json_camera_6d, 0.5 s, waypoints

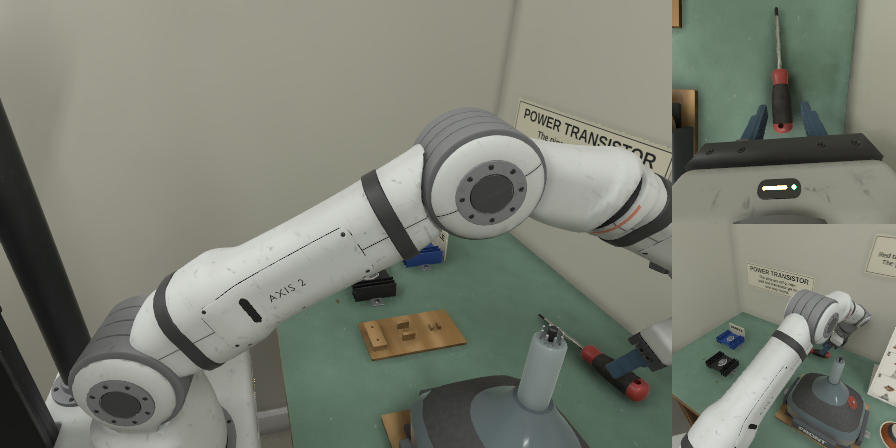R 436 206 621, -14 61 78, 94 -17 30, 48. Camera 1285, -1 -88 -47
{"arm": {"position": [0.436, 0.206, 0.621], "rotation": [-0.320, -0.774, 0.546, 0.937, -0.174, 0.303], "gripper": 0.048}}

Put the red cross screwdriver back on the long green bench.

{"arm": {"position": [0.436, 0.135, 0.578], "rotation": [-0.341, -0.616, 0.710, 0.937, -0.169, 0.304], "gripper": 0.048}}
